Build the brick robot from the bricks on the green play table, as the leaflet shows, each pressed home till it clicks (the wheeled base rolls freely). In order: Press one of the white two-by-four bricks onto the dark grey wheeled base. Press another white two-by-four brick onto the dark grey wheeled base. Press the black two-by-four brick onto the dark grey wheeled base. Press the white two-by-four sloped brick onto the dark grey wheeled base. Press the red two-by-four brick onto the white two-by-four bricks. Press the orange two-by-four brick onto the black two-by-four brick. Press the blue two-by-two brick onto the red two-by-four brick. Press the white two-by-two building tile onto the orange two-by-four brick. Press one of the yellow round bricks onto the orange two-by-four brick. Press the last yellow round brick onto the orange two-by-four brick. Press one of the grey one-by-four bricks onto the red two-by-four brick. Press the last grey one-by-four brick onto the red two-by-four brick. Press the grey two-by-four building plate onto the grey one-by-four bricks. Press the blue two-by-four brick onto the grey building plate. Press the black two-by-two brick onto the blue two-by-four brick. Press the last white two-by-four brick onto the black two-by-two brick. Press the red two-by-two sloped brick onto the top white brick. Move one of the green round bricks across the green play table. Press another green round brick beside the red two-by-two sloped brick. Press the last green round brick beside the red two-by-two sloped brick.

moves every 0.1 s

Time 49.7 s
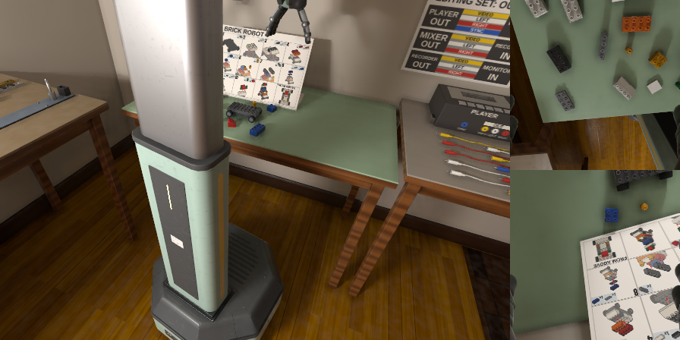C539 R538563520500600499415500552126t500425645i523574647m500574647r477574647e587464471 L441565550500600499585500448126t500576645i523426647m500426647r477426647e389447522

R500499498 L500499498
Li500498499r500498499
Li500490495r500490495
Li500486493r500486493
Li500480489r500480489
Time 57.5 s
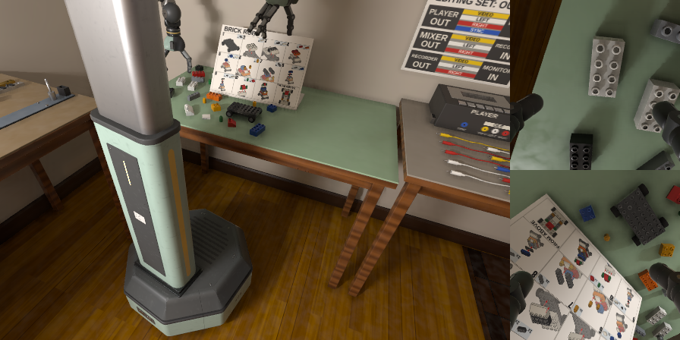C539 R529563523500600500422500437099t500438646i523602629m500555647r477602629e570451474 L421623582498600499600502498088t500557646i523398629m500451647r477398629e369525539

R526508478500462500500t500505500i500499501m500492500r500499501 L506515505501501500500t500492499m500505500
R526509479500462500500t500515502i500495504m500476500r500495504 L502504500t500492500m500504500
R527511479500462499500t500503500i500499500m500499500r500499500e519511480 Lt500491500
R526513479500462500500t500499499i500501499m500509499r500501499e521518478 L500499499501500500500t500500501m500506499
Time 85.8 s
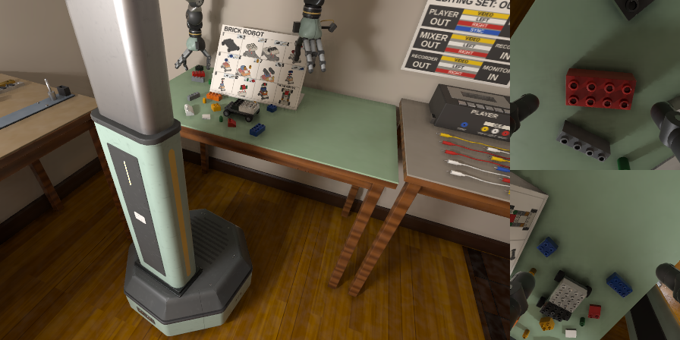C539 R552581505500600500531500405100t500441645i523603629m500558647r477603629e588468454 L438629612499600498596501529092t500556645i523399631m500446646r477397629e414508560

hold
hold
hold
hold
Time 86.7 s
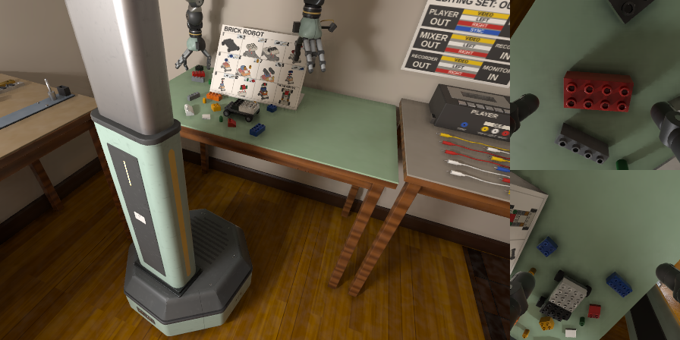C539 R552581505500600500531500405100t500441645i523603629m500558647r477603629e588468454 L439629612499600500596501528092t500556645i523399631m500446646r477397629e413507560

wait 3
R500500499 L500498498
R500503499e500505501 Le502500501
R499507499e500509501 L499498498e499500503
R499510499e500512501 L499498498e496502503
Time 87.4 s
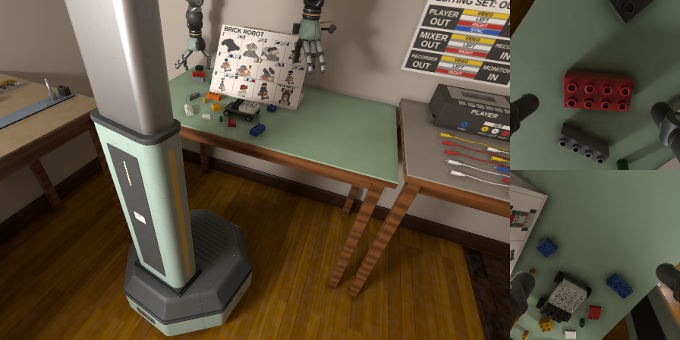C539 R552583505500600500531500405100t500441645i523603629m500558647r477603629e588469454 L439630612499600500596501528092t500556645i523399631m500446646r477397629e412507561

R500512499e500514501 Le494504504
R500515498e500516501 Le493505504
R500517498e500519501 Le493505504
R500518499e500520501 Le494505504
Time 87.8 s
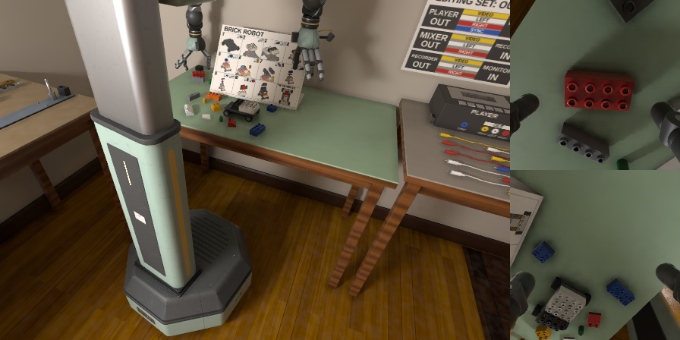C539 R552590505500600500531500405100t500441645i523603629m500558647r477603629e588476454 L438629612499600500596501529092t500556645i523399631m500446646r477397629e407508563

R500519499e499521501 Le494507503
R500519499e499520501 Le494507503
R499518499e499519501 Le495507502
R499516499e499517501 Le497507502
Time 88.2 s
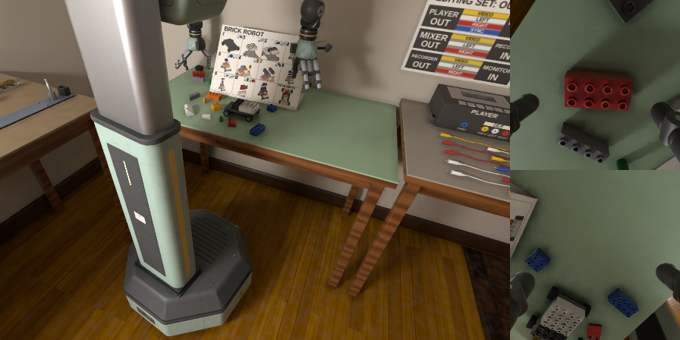C539 R553598505500600500530500405100t500441645i523603629m500558647r477603629e588485454 L439629612499600500596501529092t500556645i523399631m500446646r477397629e403510565

R500513499e499514501 Le499507501
R500511499e500512501 Le500507501
R500507499e500509501 Le501505501
R500504498 L500500498
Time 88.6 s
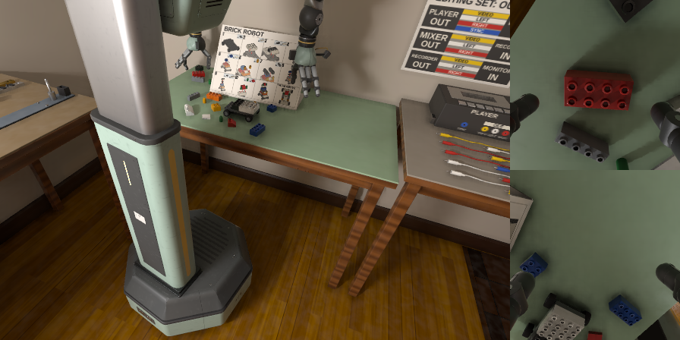C539 R552603505500600500531500405100t500441645i523603629m500558647r477603629e588490454 L439629612499600500596501529092t500556645i523399631m500446646r477397629e401512565

hold
hold
hold
L501492479500509500500t500498500i500498498m500503500
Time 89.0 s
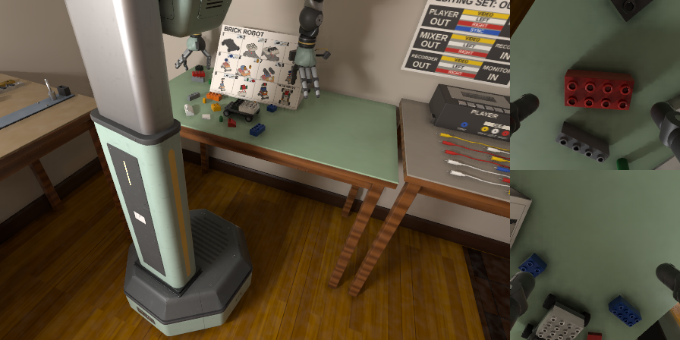C539 R552604504500600500531500405100t500441645i523603629m500558647r477603629e588491453 L439629611499600500596501527092t500556645i523399631m500446646r477397629e400512565

L503486458500518500500t500495500m500506500
R499499499 L503486446501523500500
L504491440500526500500t500496500i500498498m500506500
L504495438500527500500t500497500e482498496
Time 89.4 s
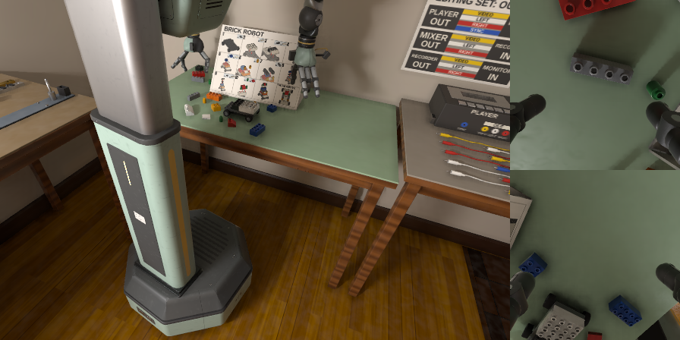C539 R552604504500600500531500405100t500441645i523603629m500558647r477603629e588491454 L440624591499600501600501496082t500552645i523400631m500452646r477397629e388505564

L505497439500528501500e485501496
L505498440500527501500t500497500
L505499438500527501500t500496500
L504499438500527500500t500499500m500501500
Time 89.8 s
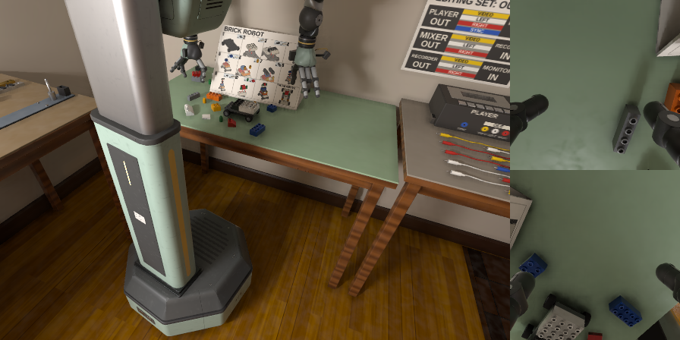C539 R552604505500600500531500405100t500441645i523603629m500558647r477603629e588491454 L442624561499600502587502450077t500549645i523400631m500454646r477397629e384506563

L504500437500527500500t500496500i500498498m500509500r500501501
L504502439500527501500t500500501m500501500r500500499
L504503439500527501500t500499500m500502500r500500499e521516503
L505504438499527501500t500499500i500496496m500496500r500499499e525522502
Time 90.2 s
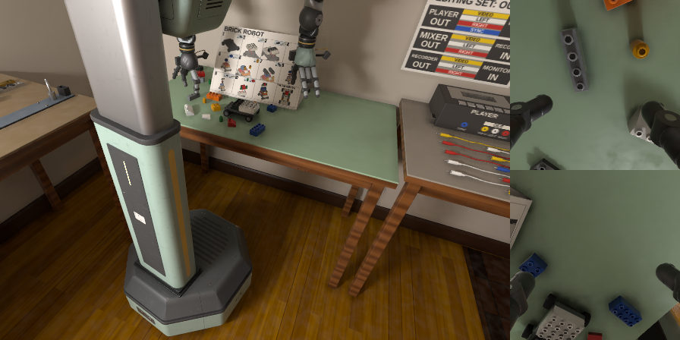C539 R552604505500600500531500405100t500441645i523603629m500558647r477603629e588491454 L444624534499600503559503419073t500548645i523401632m500457646r477398629e390510564

L505506441500526501500i500496496e535523502
L504510448500523501500
L502512459500518501500
L501508477500510500500
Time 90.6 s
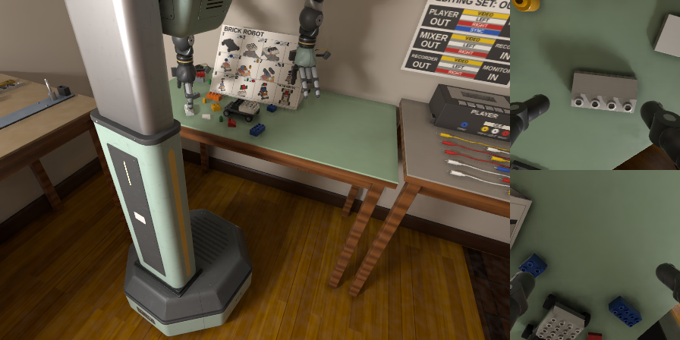C539 R553604505500600500531500405100t500441645i523603629m500558647r477603629e588491454 L445629513499600503531503405074t500547645i523401632m500455646r477397629e405520564

L500502492
hold
hold
hold
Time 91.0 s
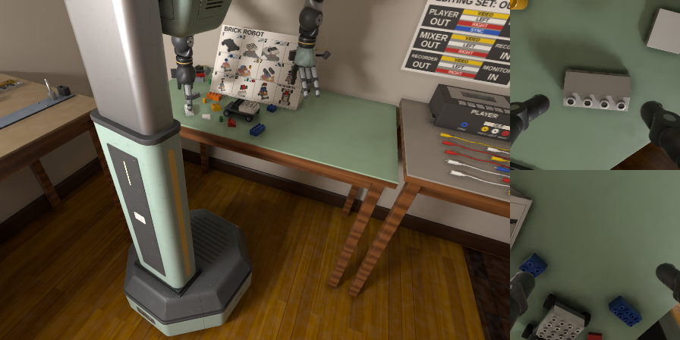C539 R552604505500600500531500405100t500441645i523603629m500558647r477603629e588491454 L445629513499600503530503405074t500547645i523401632m500455646r477397629e406522563

hold
L500500501
hold
L499500500
hold
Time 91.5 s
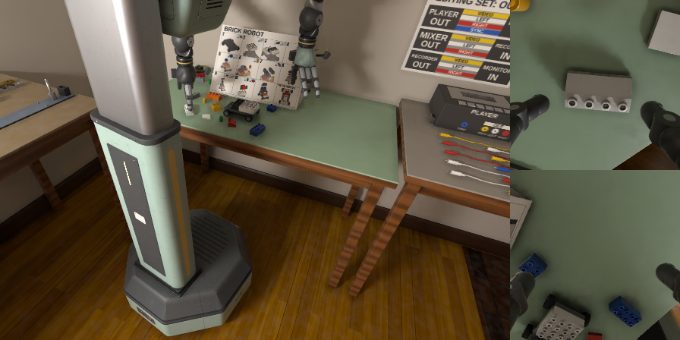C539 R552604505500600500531500405100t500441645i523603629m500558647r477603629e588491454 L445629513499600503530503405074t500547645i523401632m500455646r477397629e406521563

hold
hold
L499506499
L498513499500501500500
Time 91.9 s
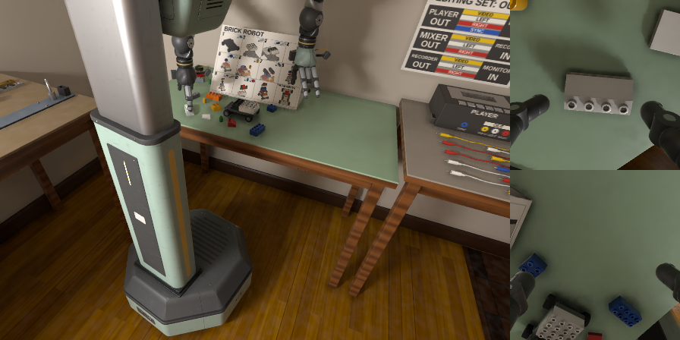C539 R553604505500600500531500405100t500441645i523603629m500558647r477603629e588491454 L445631513499600503530503405074t500547645i523401632m500455646r477397629e406522563

L498514499
L499511499
hold
L499501499
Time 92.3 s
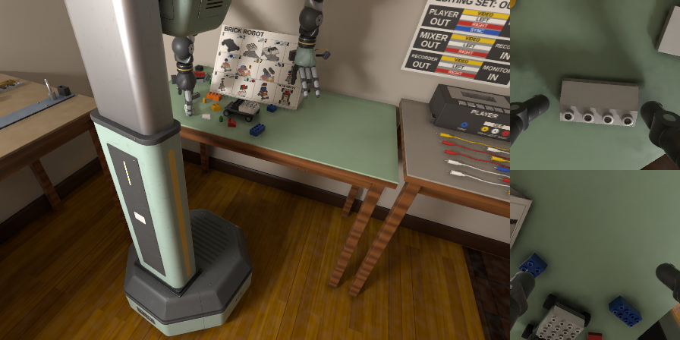C539 R552604505500600500531500405100t500441645i523603629m500558647r477603629e588491454 L445635513499600503530503405074t500547645i523401632m500455646r477397629e405525562

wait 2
L500500499t500498500i500497497m500502500
Lt500495500m500506500
Lt500491500m500509500
Lt500489500m500511500
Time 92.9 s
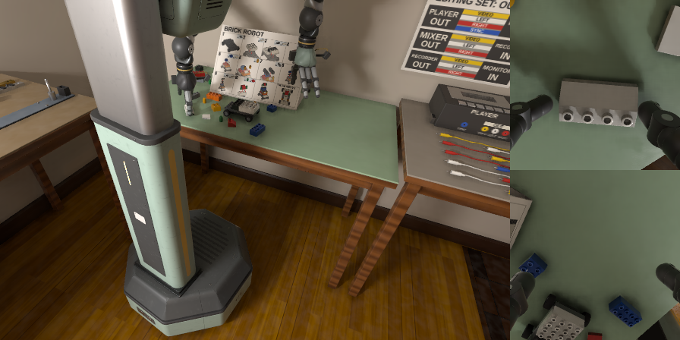C539 R552604505500600500531500405100t500441645i523603629m500558647r477603629e588491454 L445635513499600503530503405067t500544645i523401633m500459646r477397629e405525562

Lt500497500m500505500r500501501
Lt500488499i500499499m500518497r500505504
Lt500479496i500501501m500533491r500506505
L500493500t500472493i500504503m500541486r500506505
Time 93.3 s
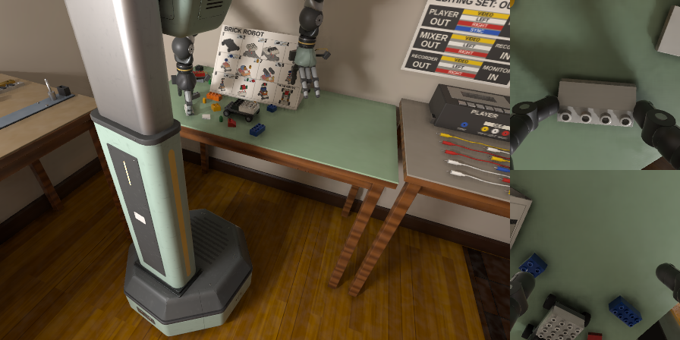C539 R552604505500600500531500405100t500441645i523603629m500558647r477603629e588491454 L445635513499600503530503405058t500540645i523403634m500464646r477401632e405525562

L501484500500498500500i500505504m500539486r500506505
L509475500500485500500t500470492i500506504m500541485r500506505
L517469501500471500500i500506504r500507505
L523473501500463500500r500507504
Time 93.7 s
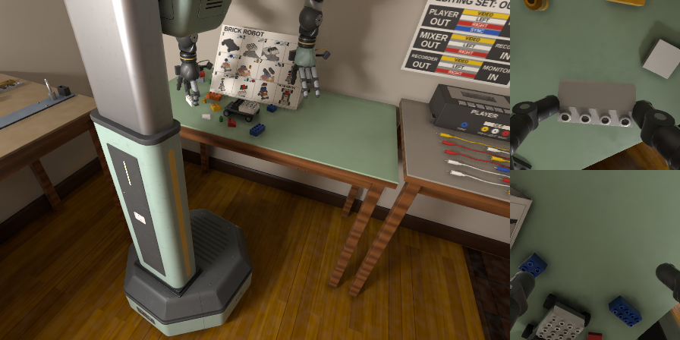C539 R552604505500600500531500405100t500441645i523603629m500558647r477603629e588491454 L450624514499600503556503417057t500539645i523410639m500464646r477408638e408521564

L525482502500460500500i500506504r500507504e524490502
L525488502500458500500i500506504r500507504e523494500
L526489502500458500500i500505503r500507504
L525491501499458500500i500502501r500507504e523490499
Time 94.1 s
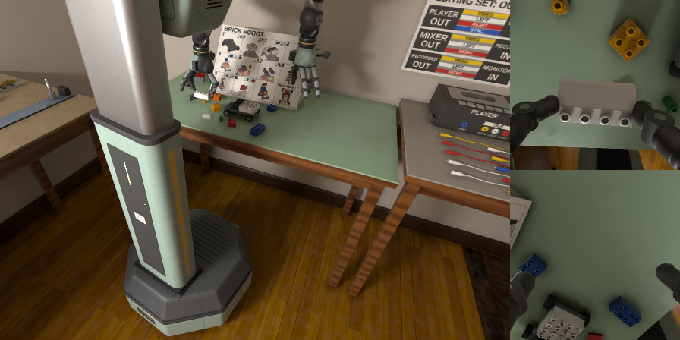C539 R553604505500600500531500405100t500441645i523603629m500558647r477603629e588491454 L461619515497600501594503466057t500539645i523416643m500464646r477417643e417518564

L525493502499458500500e523488499
L526495503500458500500i500501500r500504502e518496498
L526496502500458500500e518495498
L525496502500458500500i500502501e520492497
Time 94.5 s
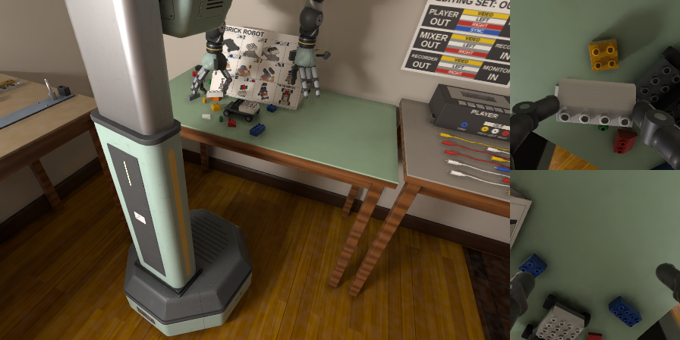C539 R553604505500600500531500405100t500441645i523603629m500558647r477603629e588491454 L471617516497600499598503522057t500539645i523417643m500464646r477421645e427514563

L525497503500458500500i500503502e516496497
L525499502500458500500
L524502502500459500500
L522507502500462499500i500500499r500501500
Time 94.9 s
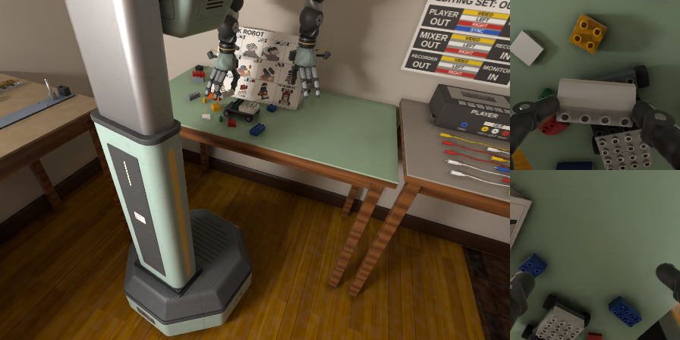C539 R553604505500600500531500405100t500441645i523603629m500558647r477603629e588491454 L484617517498600497560504580057t500539645i523419645m500464646r477421645e433515561

L518510502500467499500
L510507501500481500500
L503502500500493500500i500503501
R499499499
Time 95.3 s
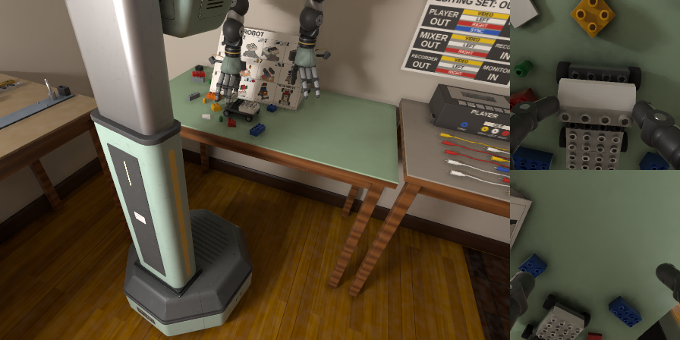C539 R553604505500600500531500405100t500441645i523603629m500558647r477603629e588491454 L488620517498600497538504592057t500539645i523420644m500464646r477422645e435520559

hold
hold
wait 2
L498499499
hold
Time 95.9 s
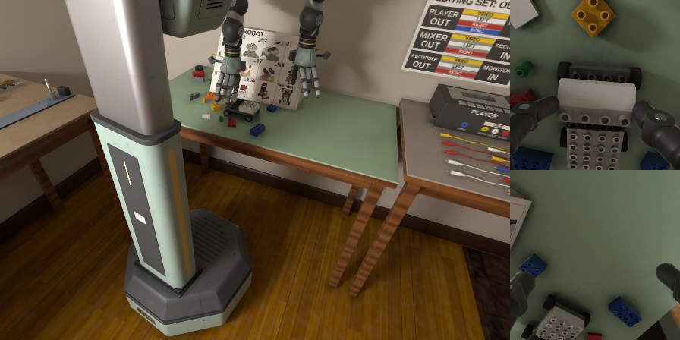C539 R553604504500600500531500405100t500441645i523603629m500558647r477603629e588491454 L488620517499600497538504592057t500539645i523422645m500464646r477422645e435519559

hold
hold
L499500501500499500500
L499502501
L499507500
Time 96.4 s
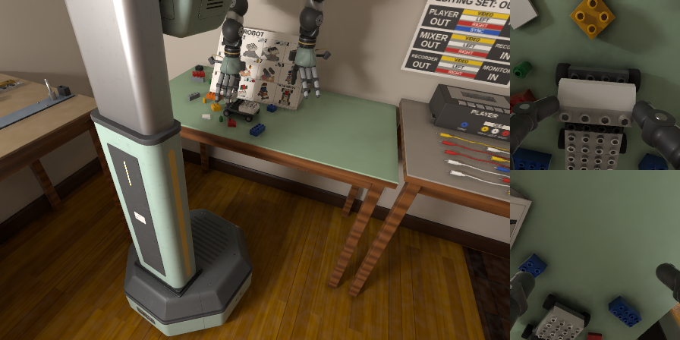C539 R553604504500600500531500405100t500441645i523603629m500558647r477603629e588491454 L488621518499600497538504593057t500539645i523422645m500464646r477422645e435520559

L499511500
L499512499
L499511499
L500507499
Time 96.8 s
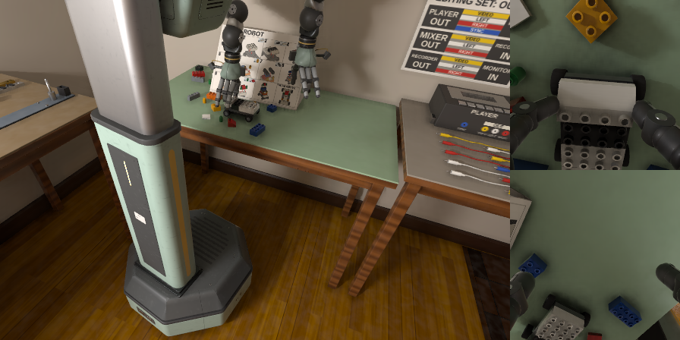C539 R553604504500600500531500405100t500441645i523603629m500558647r477603629e588491454 L488625518498600497538504593057t500539645i523422645m500464646r477422645e435523558

hold
L499501499
L499503499
L499505500
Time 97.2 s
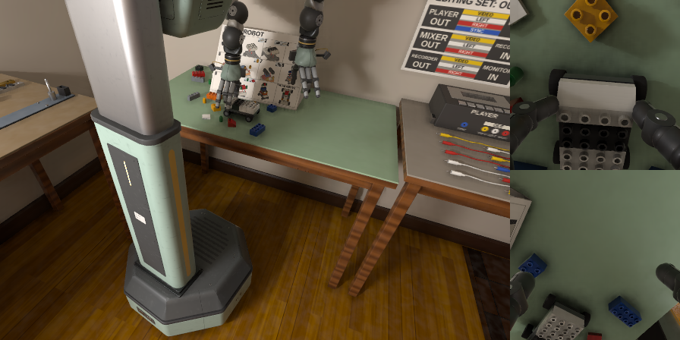C539 R553604504500600500531500405100t500441645i523603629m500558647r477603629e588491454 L489627518499600497538503593057t500538645i523422645m500464646r477422645e435524558

L498508500
L496512500
L495514500
hold
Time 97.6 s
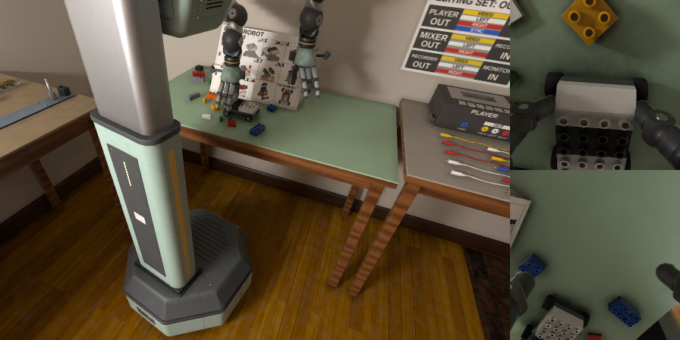C539 R553604504500600500531500405100t500441645i523603629m500558647r477603629e588491454 L488629518499600497538503593056t500538645i523422645m500464646r477422645e435525558

L497508499
hold
hold
L498502499t500478495m500532491
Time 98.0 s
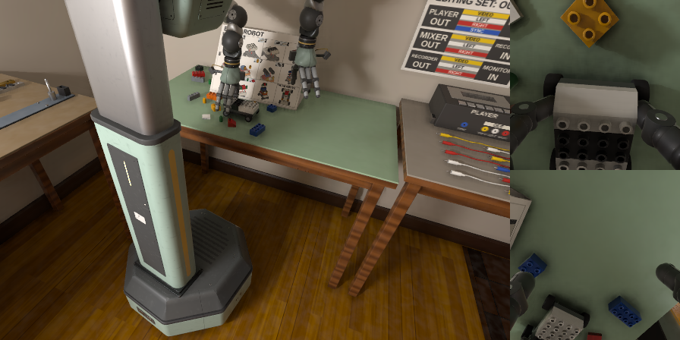C539 R553604504500600500531500405100t500441645i523603629m500558647r477603629e588491454 L488630518499600497538503593057t500538645i523422645m500464646r477422645e435525558

L499500499t500492499m500512499
L499500499t500499500m500500501
Lt500501500m500499500
hold
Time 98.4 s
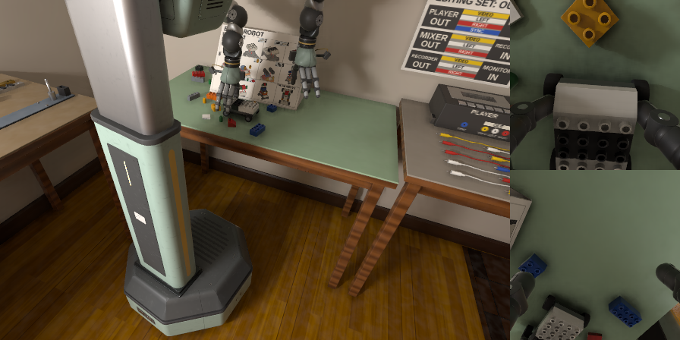C539 R553604505500600500531500405100t500441645i523603629m500558647r477603629e588491454 L488630518499600497538504593060t500540645i523422645m500462647r477422645e435525558

L499498499
L499490499t500502500m500498500
L495482501t500506500i500492496m500493500r500492496
L476480509500504500500t500512500i500486492m500488500r500484491e478482512
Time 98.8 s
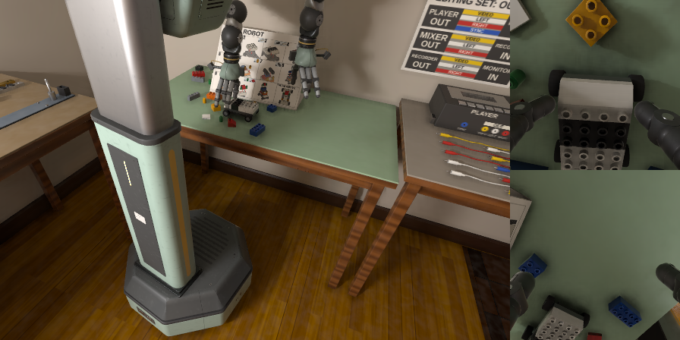C539 R553604504500600500531500405100t500441645i523603629m500558647r477603629e588491454 L487626518499600497538503593064t500542645i523421645m500460646r477421645e434523559

L455484518500509500500t500513500i500486492m500487500r500483490e458480516
L445489526500512499500t500511500i500487491m500490500r500484490
L444494531500513499500i500490493r500489492
L448496536500514500500i500492494r500493494
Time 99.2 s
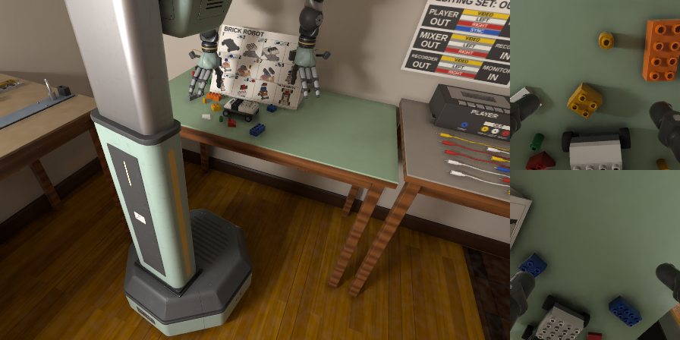C539 R552604505500600500531500405100t500441645i523603629m500558647r477603629e588491454 L463620531499600497555503584091t500556645i523404634m500447647r477401632e410515565

L452498541501514500500r500496496
L457499545501514500500i500496497e447483496
L461500548500515500500i500497498e456485493
L466500553501516500500i500497498e464488492
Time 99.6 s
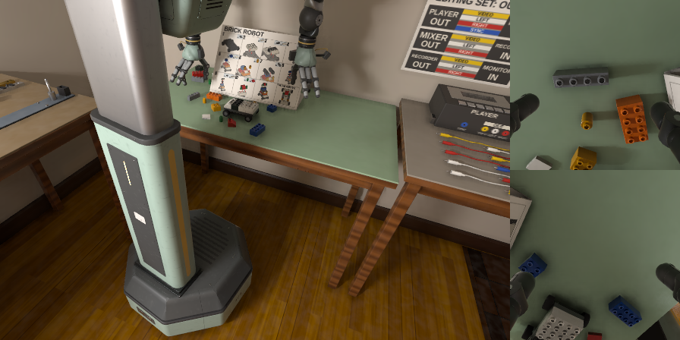C539 R552604505500600500530500405100t500441645i523603629m500558647r477603629e588491454 L445620552499600498572503570091t500555645i523399630m500446647r477398629e386509563

L470501555501515500500e476489494
L477502558501515500500
L483503559501515500500
L489504560501515500500
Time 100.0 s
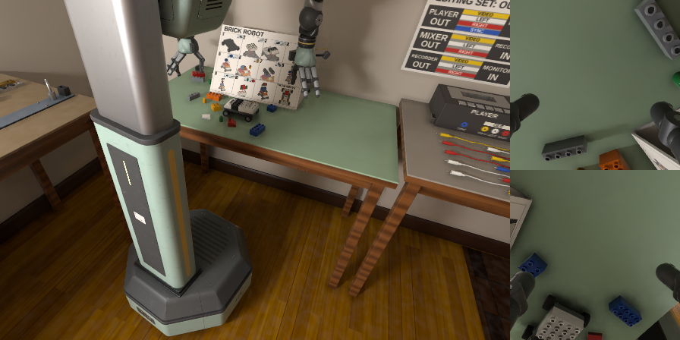C539 R552604505500600500531500405100t500441645i523603629m500558647r477603629e588491453 L436622578499600498586502552091t500556645i523398629m500446647r477398629e379505561

L493506562501514500500
L499507562501513500500
L504509558501513500500
L508512549501511500500
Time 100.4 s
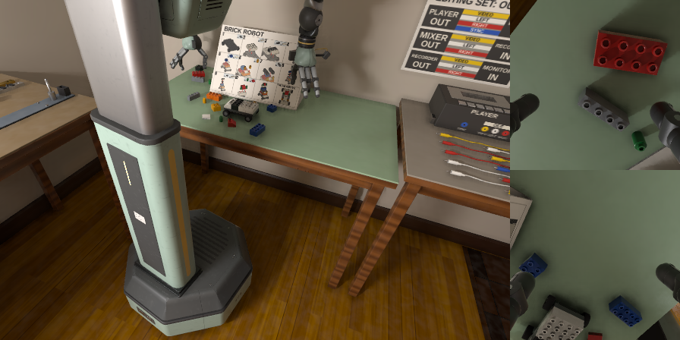C539 R552604505500600500531500405100t500441645i523603629m500558647r477603629e588491453 L436626604499600498594501533091t500556645i523398629m500446647r477398629e391507564

L509514538501507500500
L505509520502504500500
hold
hold
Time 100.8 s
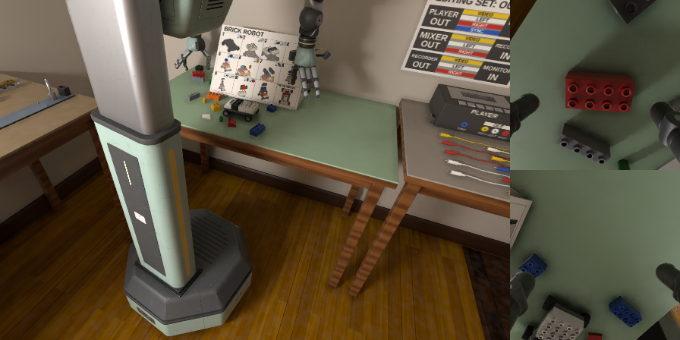C539 R552604505500600500531500405100t500441645i523603629m500558647r477603629e588491453 L438630612499600500596501528091t500556645i523398629m500446647r477398629e401511565

hold
L500499499500499500500
hold
L500504499500500500500t500496500m500504500
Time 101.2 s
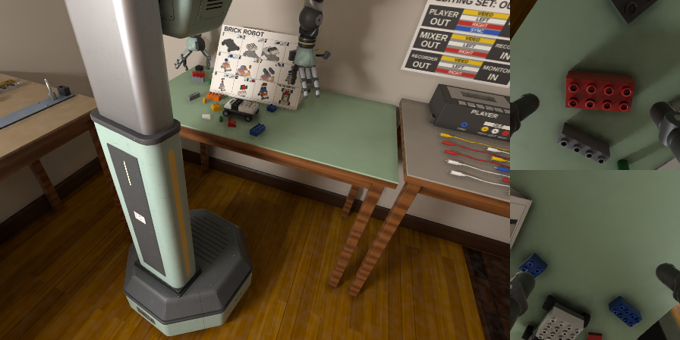C539 R552604505500600500530500405100t500441645i523603629m500558647r477603629e588491453 L438630612499600500596501529091t500556645i523398629m500446647r477398629e401512565

L500511499t500493500m500507500
L500514499t500490500m500510500
L501513499t500490500m500511500
L500509499t500492500m500512500
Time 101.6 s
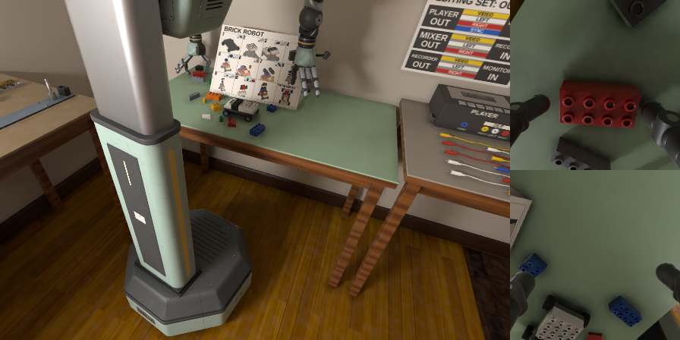C539 R552604505500600500531500405100t500441645i523603629m500558647r477603629e588491453 L438636612499600500596501529072t500547645i523398629m500457646r477398629e404516565

L500504498t500494500m500512500
Lt500494500m500505500
Lt500494500m500505500
Lt500497500m500507499
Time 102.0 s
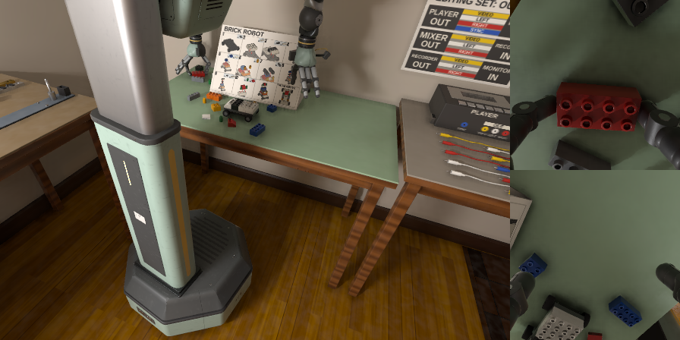C539 R552604505500600500531500405100t500441645i523603629m500558647r477603629e588491453 L438637612499600500596501529061t500542645i523398629m500463647r477398629e404516565

Lt500487498i500504503m500524494r500502502
Lt500477495i500506505m500538487r500504504
Lt500473494i500506505m500540485r500506505
Lt500471493i500506505m500541485r500506505
